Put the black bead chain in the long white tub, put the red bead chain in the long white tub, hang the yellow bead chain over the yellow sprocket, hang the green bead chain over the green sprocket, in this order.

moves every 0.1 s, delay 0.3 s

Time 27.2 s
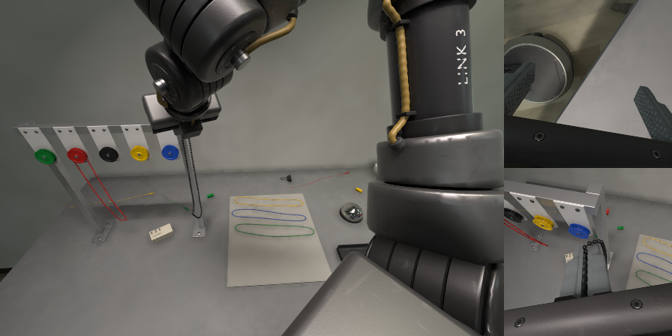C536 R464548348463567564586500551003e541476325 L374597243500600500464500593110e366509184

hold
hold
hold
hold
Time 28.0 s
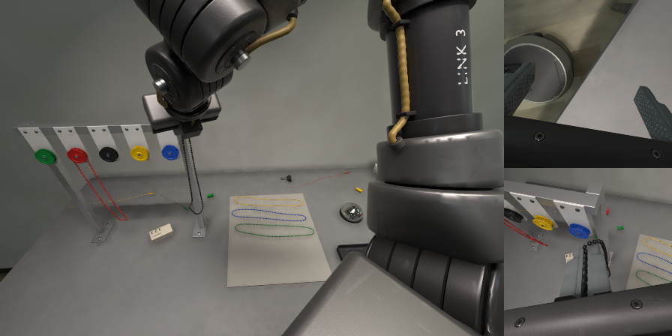C536 R464548348463567564586500551003e541476325 L374597243500600500464500593110e366509184

hold
hold
hold
hold
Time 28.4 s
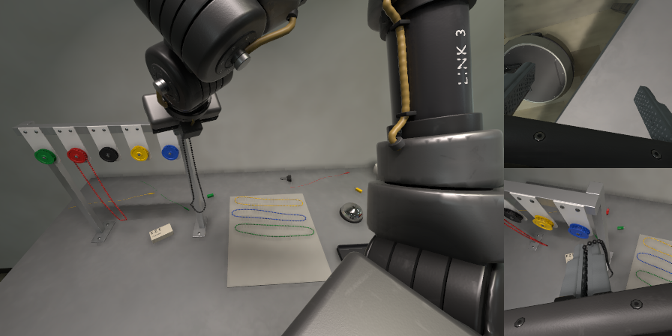C536 R464548348463567564586500551003e541476325 L374597243500600500464500593110e366509184

hold
hold
hold
hold
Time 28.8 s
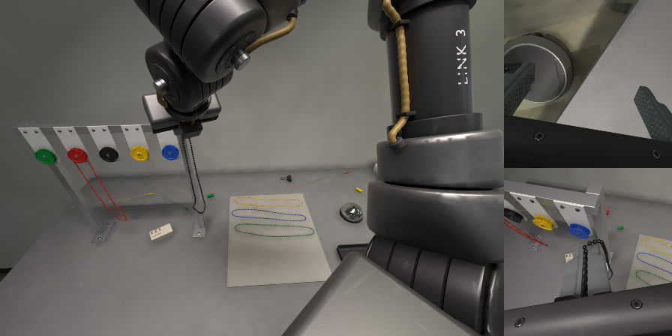C536 R464548348463567564586500551003e541476325 L374597243500600500464500593110e366509184

hold
hold
hold
hold
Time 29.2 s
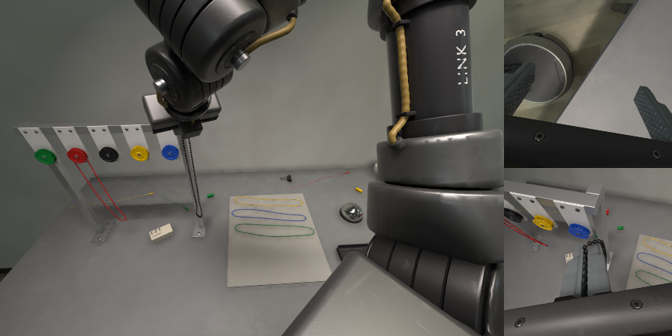C536 R464548348463567564586500551003e541476325 L374597243500600500464500593110e366509184

hold
hold
hold
hold
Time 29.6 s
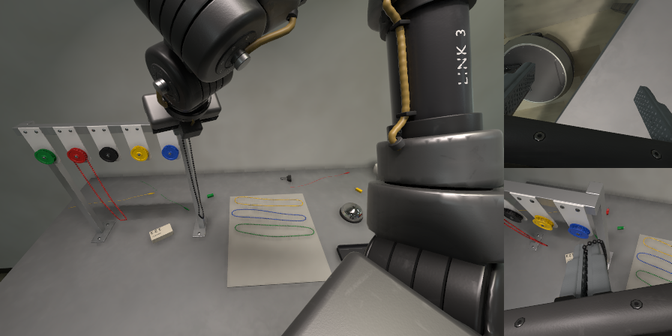C536 R464548348463567564586500551003e541476325 L374597243500600500464500593110e366509184

hold
hold
R502500502
R505501505
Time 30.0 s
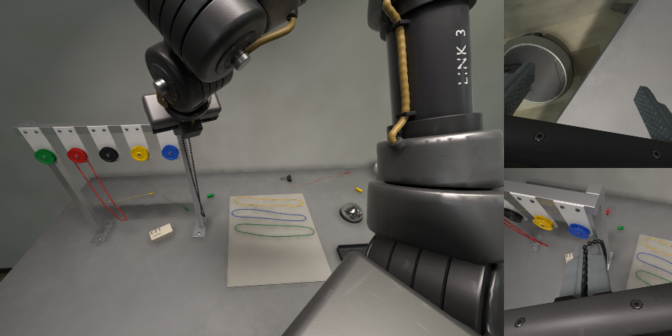C536 R464548348463567564586500551003e541476325 L374597243500600500464500593110e366509184

R509501509501500501500
R514502514e515504507
R520502521502501501500
R525503526502502501500
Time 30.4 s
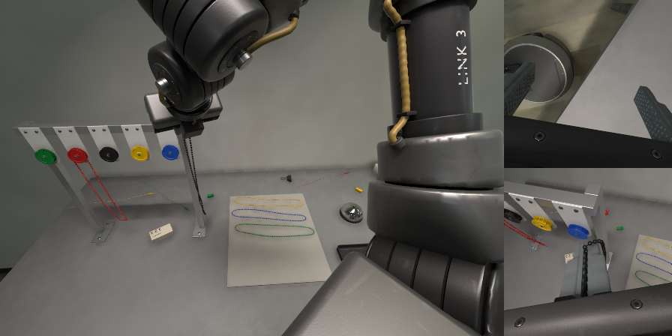C536 R465549349463567564586500551003e542476326 L374597243500600500464500593110e367509184

R531504532503502501500
R535505538503502501500
R541505544503502502500e551530523
R544506546504502502500e557536521
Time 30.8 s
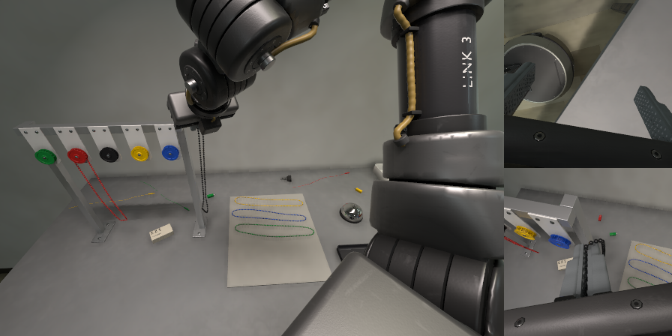C536 R472550357462565566587500550003e550479330 L374597243500600500464500593110e366509184

R547506547504502502500e559543518
R548506548504502502500e560549515
R549505547505503502500e558557514
R550506545505503502500e554565511
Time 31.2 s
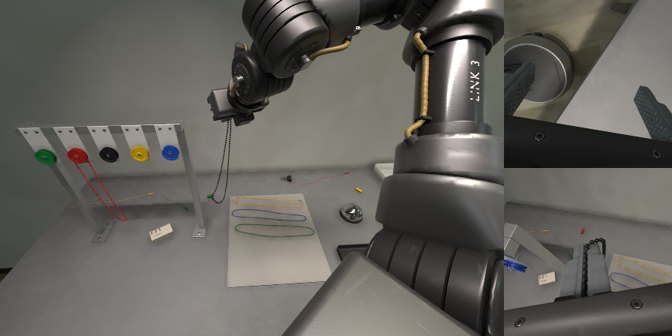C536 R488552373462561569588500548003e570491339 L374597243500600500464500593110e366509184

R551506543505503502500e549570506
R553506541505503502500e546571499
R556505537505503502500e542570492
R558504533505503502500
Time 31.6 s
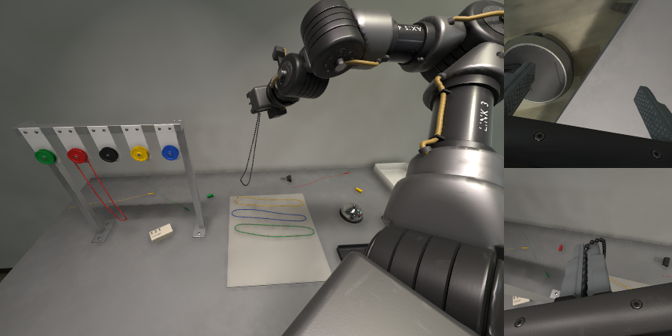C536 R508554392463556574589500545003e593514345 L373597243500600500464500593110e366509184

R560504528506503502500
R561504524506504502500
R563504520507504503500e526552472
R565503516507504503500e524545468
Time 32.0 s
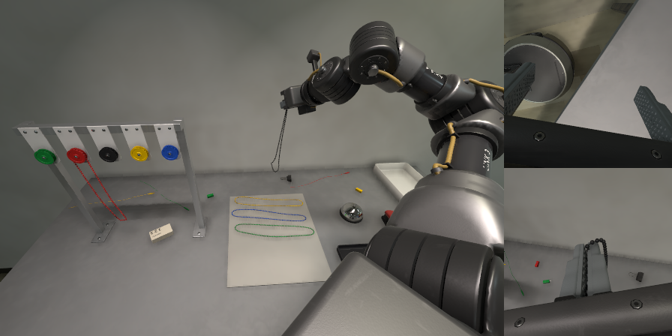C536 R530556407464550578591500542003e610542342 L373597243500600500464500593110e366509184

R568504512506504502500e522539466
R567502509506504502500e518534468
R567502506506504502500e515533468
R568503503506505502500e510531472
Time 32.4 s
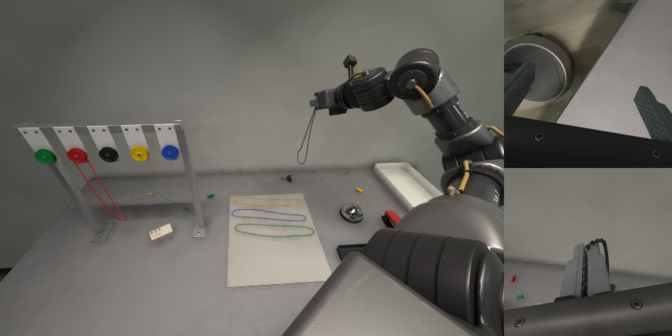C536 R556558416466542584593500538003e621564331 L374597243500600500464500593110e366509184

R567502501506506502500e506527476
R567503500505507501500e505523478
R567502498505507501500e504518481
R566503496504508501500e504513483
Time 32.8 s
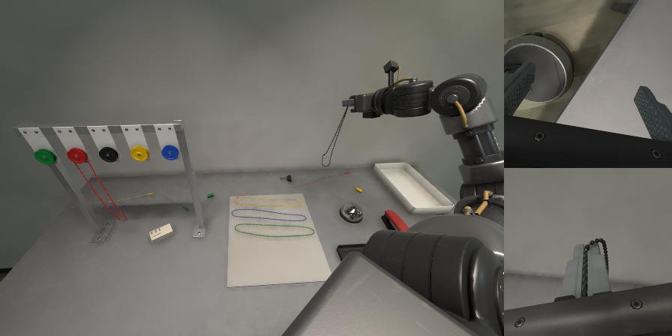C536 R583559418470534589595500532003e627577319 L373597243500600500464500593110e366509184

R568503494503510501500e504510484
R568502493502511501500e504505486
R567503492502512500500e504504487
R566503491501513500500e505501488
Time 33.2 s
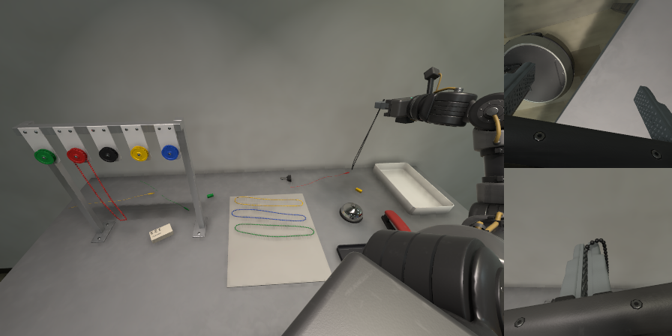C536 R611560417478528593597500523003e629585310 L374597243500600500464500593110e366509184

R565505490500513500500e505499489
R562507490500513500500e505497490
R555512491499512500500e504499490
R548519492497512500500e503500491
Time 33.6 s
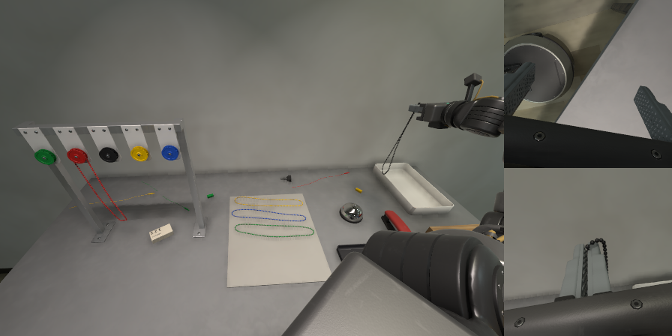C536 R638561414492525597600500508003e630586305 L373597243500600500464500593110e366509184

R541528493496510500500e502503492
R534535495494509501500e500505493
R525544496493507501500e499508494
R517549497492505501500e498510495
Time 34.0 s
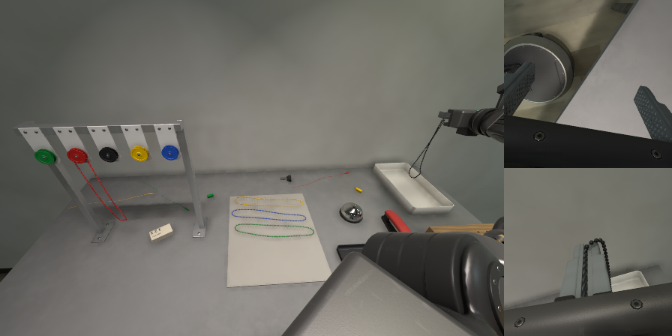C536 R661566410508526596600500492003e632586301 L373597243500600500464500593110e366509184

R510557497491503501500e496513496
R505562499490502502500e495513498
R502566500490502502500e494514500
R500568500489501502500e493513502
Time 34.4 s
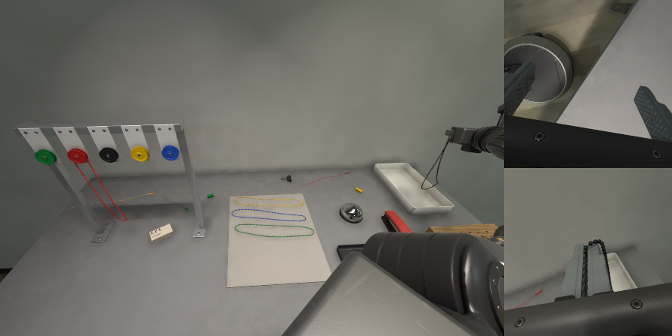C536 R672583408517535592598500482003e632589298 L373597243500600500464500593110e366509184

R499567499489501502500e493511505
R499565499489501503500e493508507
R499561499490501502500e493506510
R499554500491501502500e493504512
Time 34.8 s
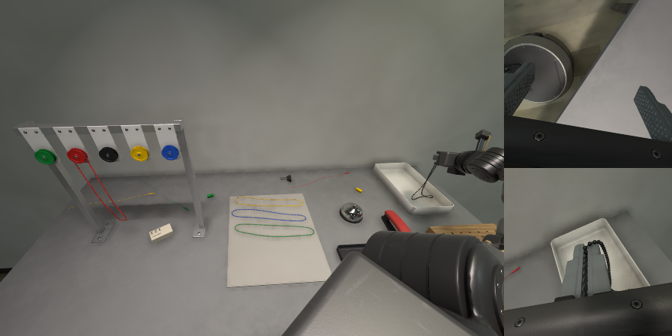C536 R674609408518548586598500479003e629594298 L373597243500600500464500593110e366509184

R500546499492501501500e494502513
R500539499494501501500
R500530499495501501500
R499524499496501501500
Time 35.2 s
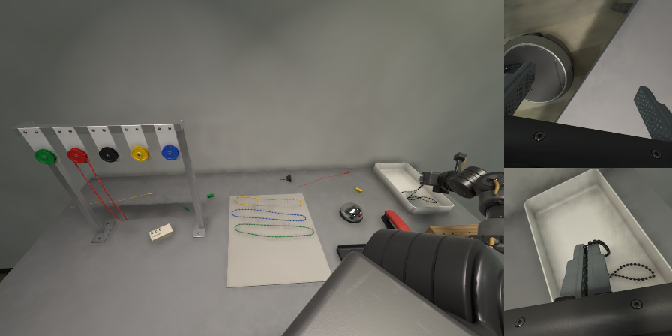C536 R674634408517560578598500478003e627597302 L373597243500600500464500593110e366509184

R500515500
R500508500499500500500
R500503500
hold
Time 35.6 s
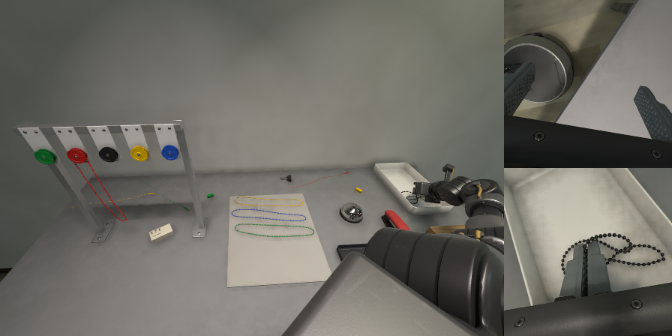C536 R674647408517566573597500477003e625597307 L373597243500600500464500593110e366509184

hold
hold
hold
hold
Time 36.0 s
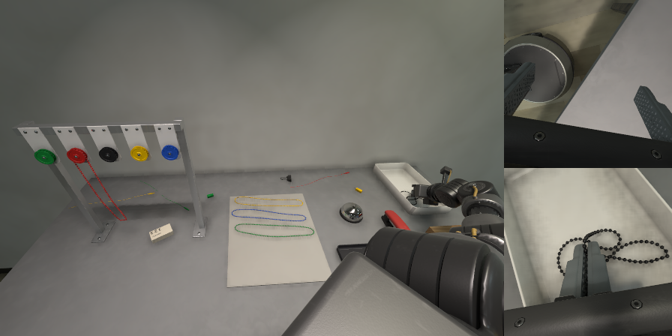C536 R674650408517567572597500477003e624597308 L373597243500600500464500593110e366509184

R500500500500500500523
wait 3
R498494499500499500500
R495483499501498500500
R490467499503496500500
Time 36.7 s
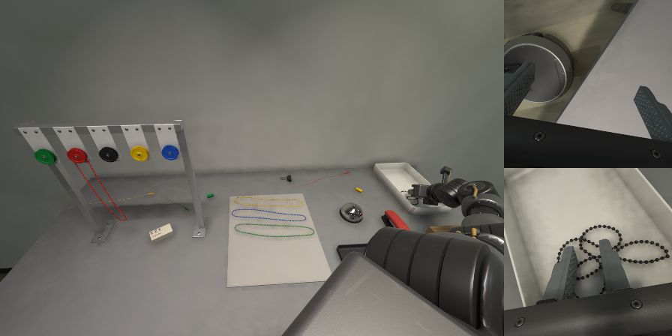C536 R674650408517567572597500477026e624597308 L373597243500600500464500593110e366509184

R484452499505494499500e508499483
R476443501506493499500e506500484
R468443502506493499500e504502488
R457452506505493500500e500505493
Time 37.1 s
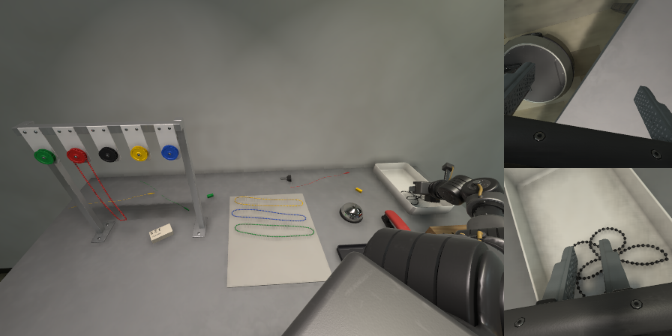C536 R672646408516566573598500479026e626596305 L373597243500600500464500593110e366509184

R446464510504495500500e495511498
R438476513503496500500e490515503
R434485514503498500500e488516507
R433488515503498500500
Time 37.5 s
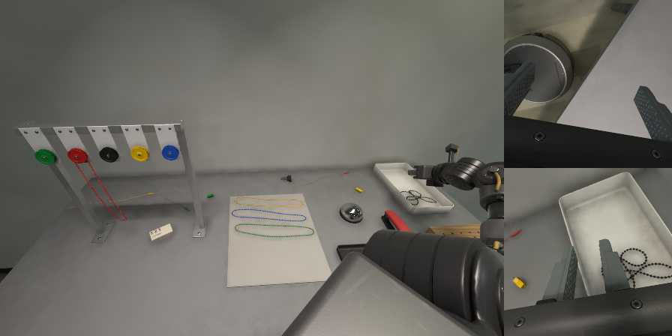C536 R659622409509559580599500489026e627597299 L373597243500600500464500593110e366509184

R432490514502497500500e496501508
R432489512501496500500e498495512
R432489509500495500500
R432488507500494500500e502482519
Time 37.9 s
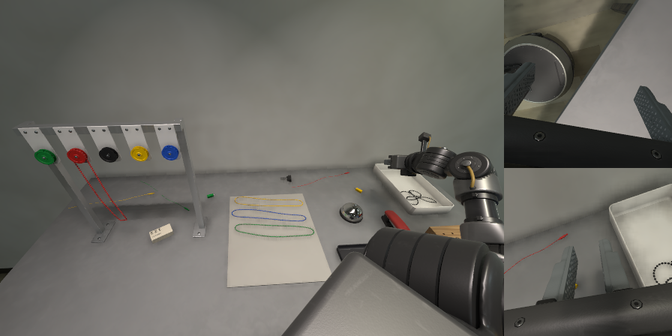C536 R634615414507556583600500492026e623603301 L373597243500600500464500593110e366509184

R431487506499493500500
R432488503498491500500
R433486501497490500500e502464531
R433486498496489500500e500457533
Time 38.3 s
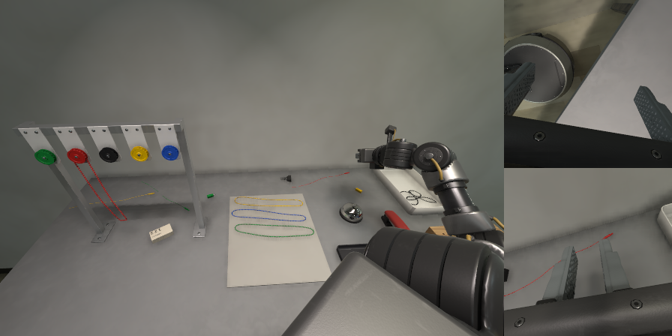C536 R606610418502555583600499498026e623599307 L373597243500600500464500593110e366509184

R432485497495488500500e498446536
R433485494495487499500e494444535
R433485491495487499500e489442535
R435483487496488499500e481446534
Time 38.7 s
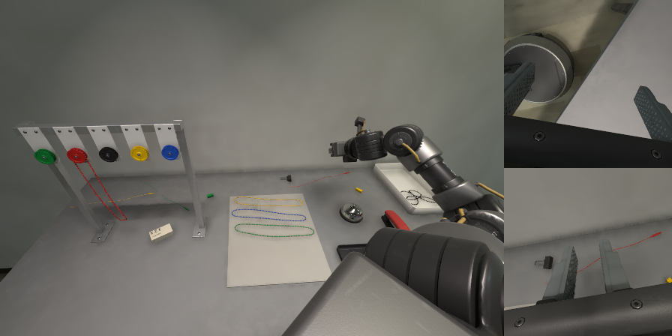C536 R579605419492558581599499510026e624585319 L373597243500600500464500593110e366509184

R436482483496489500500e476452532
R437481479496490500500
R440479475496492500500
R442478469497493499500e462457529
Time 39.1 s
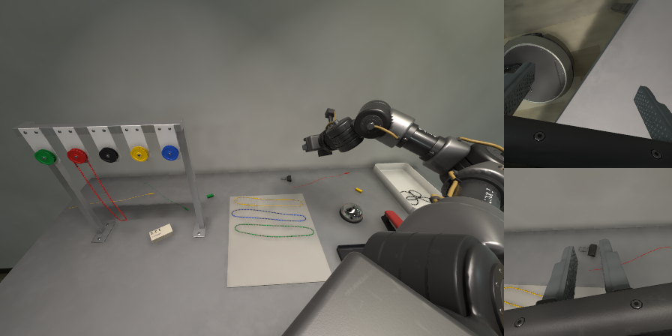C536 R552598416480563575596499527026e620562333 L373597243500600500464500593110e366509184

R445477465497494499500e460455525
R448476461498495499500e456451521
R452476457498496499500e452447516
R454476455498497499500e447441510
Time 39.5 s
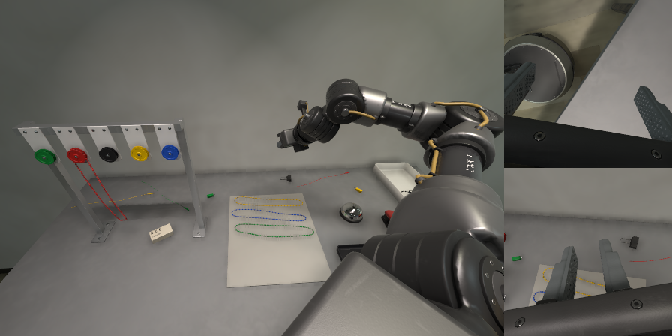C536 R527591406472567569592500538026e607546346 L373597243500600500464500593110e366509184

R455475454498498500500e442435501
R456475453498499500500e439432492
R456475452498499500500e437430480
R457475452498498499500e438438473
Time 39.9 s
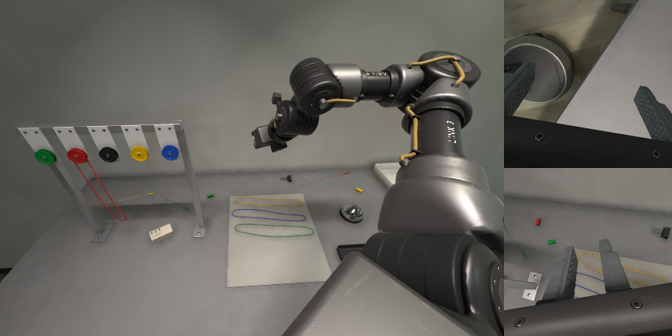C536 R507581389469569566590500544026e588524353 L373597243500600500464500593110e366509184

R456476452e440448470
R453477454499498500500e440458469
R450481458500498501500e440467468
R445485465502498502500e438475468
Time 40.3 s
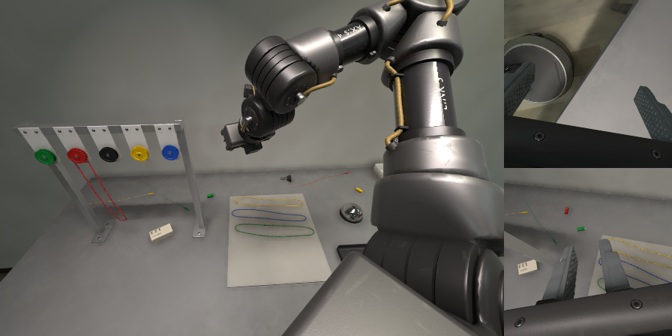C536 R490571370468570564589500545026e563497346 L374597243500600500464500593110e367509184

R440491471504498503500e435479460
R435497478507498504500e431488460
R433501486509498505500e430501466
R432505492510499506500e432513474
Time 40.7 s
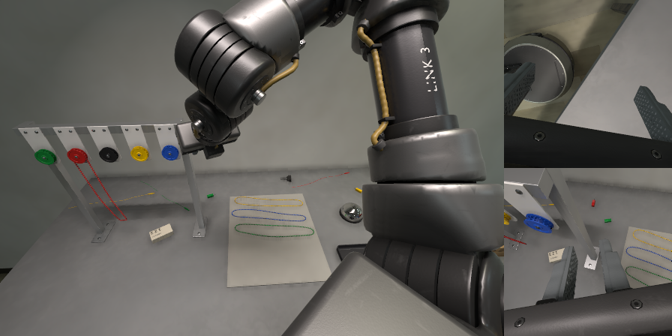C536 R469564353466569564588500547026e537483334 L373597243500600500464500593110e366509184

R432508496510499506500e434520475
R432509497511499507500
R432508496512498507500
R434507496511498507500
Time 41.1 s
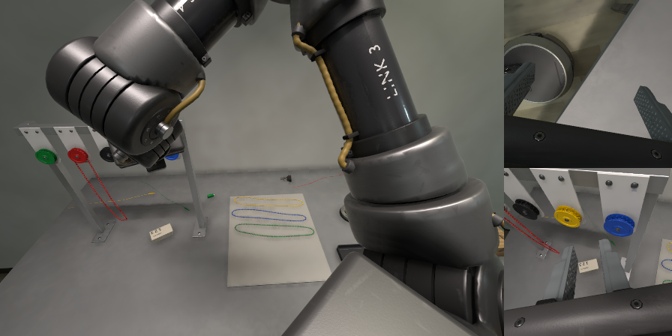C536 R443563347461560570587500549026e509481320 L374597243500600500464500593110e367509185

R436507497511499506500
R446506498510499505500
R459505499507499504500
R476501500505499503500
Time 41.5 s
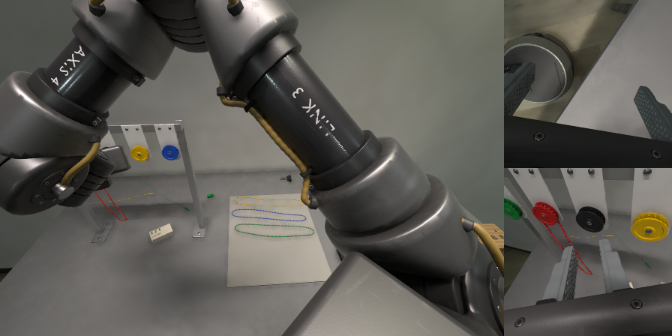C536 R415567345456546577587500550026e485493310 L374597243500600500464500593110e367509184

R491499502
R499499502
hold
hold
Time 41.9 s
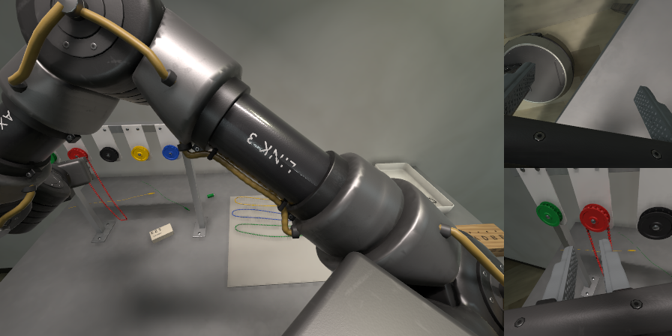C536 R398570344453536581586500551026e473504302 L374597243500600500464500593110e367509184

hold
hold
R501499501
R501499502
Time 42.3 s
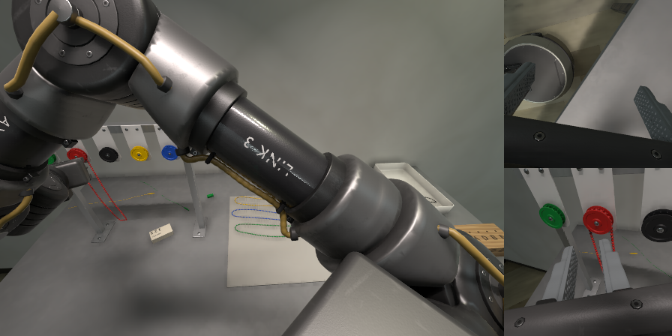C536 R397569344452534581586500551026e472505302 L373597243500600500464500593110e366509184

hold
hold
hold
R498511504e497512511
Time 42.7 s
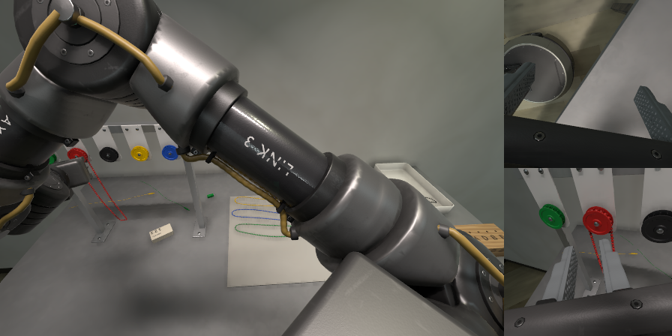C536 R397569345452534581586499551026e472505303 L374597243500600500464500593110e366509184

R495522508e493524518
R491532514e491532521
R489534518e492536523
R487527522e496536527
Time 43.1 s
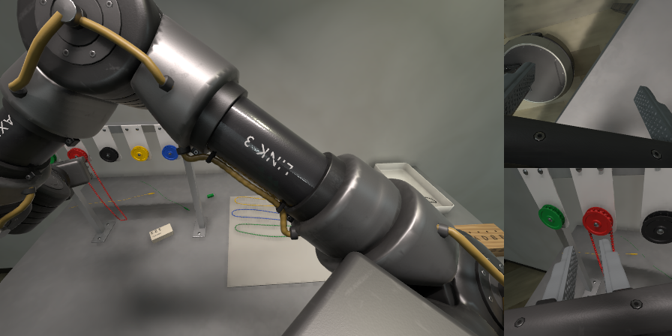C536 R397571345452534581586499551026e472506304 L373597243500600500464500593110e366509185

R486517524e500532527
R487508523e503524523
R490504519e504518518
R494501512
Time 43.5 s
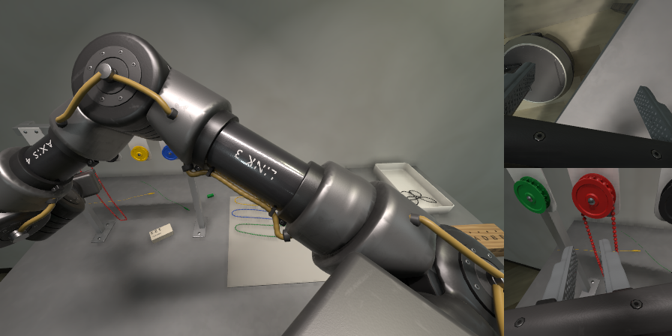C536 R393583352453535581586499551026e469520313 L374597243500600500464500593110e367509184

R497500504
hold
hold
hold
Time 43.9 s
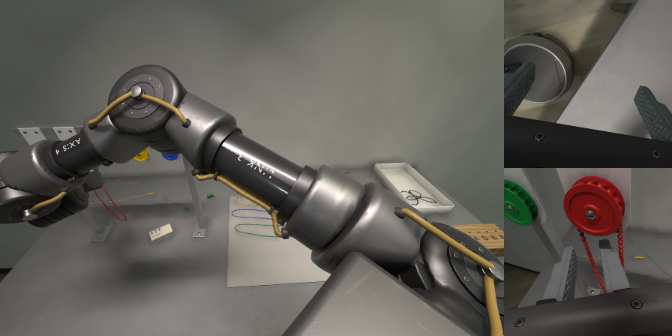C536 R388586360453535581586499551026e470528320 L374597243500600500464500593110e366509184

hold
R500500500500500500474
hold
hold
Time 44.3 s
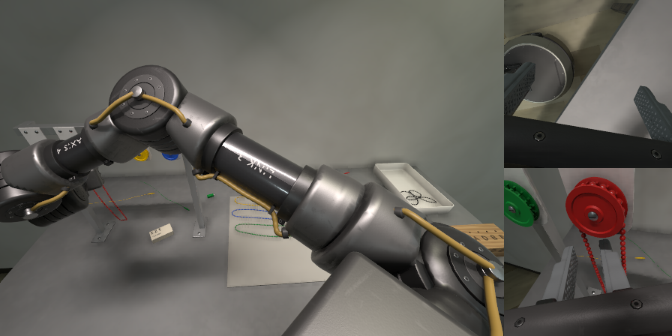C536 R388585360452534581586500551026e470528321 L374597243500600500464500593110e366509184

hold
R501499499
R501497491
R501493483
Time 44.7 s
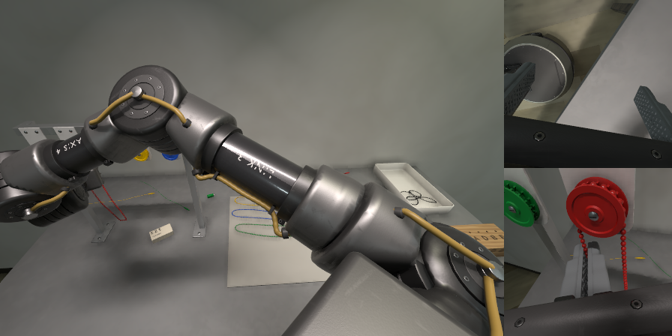C536 R388585360452534581586499551003e470528321 L374597243500600500464500593110e366509184

R501484478499500500500
R502474481
R503464488498500499500
R505458495497500499500
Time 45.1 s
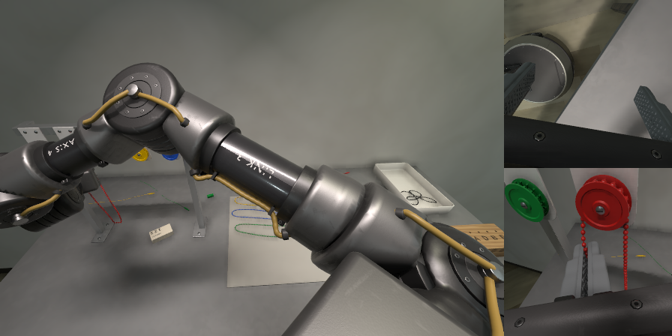C536 R388584355452534581586500551003e469527319 L374597243500600500464500593110e366509184

R508456499497500498500e515463494
R512458498497500498500e517460491
R521463493496500497500e522457491
R530471490494500497500e527457492
